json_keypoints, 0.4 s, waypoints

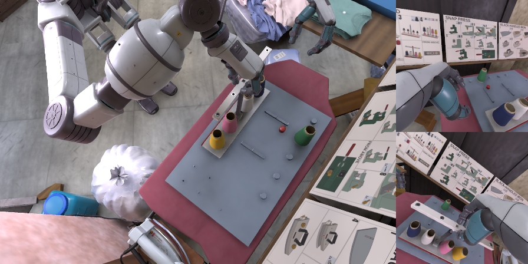R 780 -70 1098, 0 -1 -100, 100 7 0, 14, tips 21 41 153, 34 75 154, 9 76 153. L 811 241 982, 2 -60 -80, -100 -4 0, 54, tips 21 -21 153, 34 -95 154, 9 -95 155. Base. Camera 977 -396 1736, -28 20 -94, 74 67 -8
{"right": {"points": [780.4, -69.3, 1218.2, 763.3, -71.4, 1098.3, 797.3, -68.9, 1098.2], "thumb": [20.9, 40.7, 153.1], "index": [33.8, 74.8, 154.4], "middle": [9.0, 75.8, 153.3]}, "left": {"points": [808.4, 312.8, 1078.8, 774.3, 239.8, 982.5, 848.3, 242.9, 982.4], "thumb": [20.9, -20.8, 152.9], "index": [33.9, -95.1, 154.3], "middle": [8.8, -95.3, 154.5]}, "base": [0.0, 0.0, 0.000]}

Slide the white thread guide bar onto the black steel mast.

{"right": {"points": [780.8, -69.3, 1208.8, 770.0, -70.1, 1088.9, 790.5, -68.4, 1088.8], "thumb": [25.3, 63.7, 145.2], "index": [31.6, 61.7, 149.6], "middle": [8.3, 66.9, 149.4]}, "left": {"points": [808.9, 312.2, 1078.9, 774.7, 239.2, 982.5, 848.9, 242.3, 982.4], "thumb": [20.9, -20.9, 152.9], "middle": [8.8, -95.2, 154.5]}}
